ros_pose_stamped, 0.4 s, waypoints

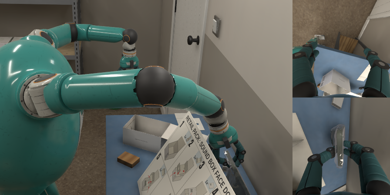R 576 -357 137, 41 -7 -91, 89 -18 42, 5, tips 0 -12 144, 12 11 146, -12 10 146. L 437 330 121, 0 -1 -100, 100 2 0, 118, tips 0 68 146, 12 -67 147, -12 -67 147. Base. Camera -21 -1126 834, 31 83 -46, 94 -33 4
right_pose: {position: {x: 0.5763, y: -0.3570, z: 0.1369}, orientation: {x: 0.754, y: 0.621, z: 0.142, w: 0.161}}
right_gripper: {position: 0.0053}
right_thumb: {thumb_x: 0.0000, thumb_y: -0.0118, thumb_z: 0.1437}
right_index: {index_x: 0.0115, index_y: 0.0111, index_z: 0.1457}
right_middle: {middle_x: -0.0115, middle_y: 0.0102, middle_z: 0.1457}
left_pose: {position: {x: 0.4373, y: 0.3304, z: 0.1213}, orientation: {x: 0.701, y: 0.713, z: -0.002, w: 0.003}}
left_gripper: {position: 0.1180}
left_thumb: {thumb_x: 0.0000, thumb_y: 0.0681, thumb_z: 0.1456}
left_index: {index_x: 0.0115, index_y: -0.0671, index_z: 0.1468}
left_middle: {middle_x: -0.0115, middle_y: -0.0668, middle_z: 0.1466}
base: {forward: 0.0000, left: 0.0000, turn_left: 0.000}

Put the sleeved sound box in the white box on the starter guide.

right_pose: {position: {x: 0.5804, y: -0.2247, z: 0.2157}, orientation: {x: 0.847, y: 0.524, z: 0.055, w: 0.073}}
right_gripper: {position: 0.0000}
right_thumb: {thumb_x: 0.0000, thumb_y: 0.0076, thumb_z: 0.1334}
right_index: {index_x: 0.0115, index_y: -0.0046, index_z: 0.1385}
right_middle: {middle_x: -0.0115, middle_y: -0.0059, middle_z: 0.1379}
left_pose: {position: {x: 0.4368, y: 0.3307, z: 0.1212}, orientation: {x: 0.701, y: 0.713, z: -0.002, w: 0.003}}
left_gripper: {position: 0.1174}
left_thumb: {thumb_x: 0.0000, thumb_y: 0.0678, thumb_z: 0.1461}
left_index: {index_x: 0.0115, index_y: -0.0671, index_z: 0.1470}
left_middle: {middle_x: -0.0115, middle_y: -0.0665, middle_z: 0.1468}
base: {forward: 0.0002, left: 0.0002, turn_left: 0.000}
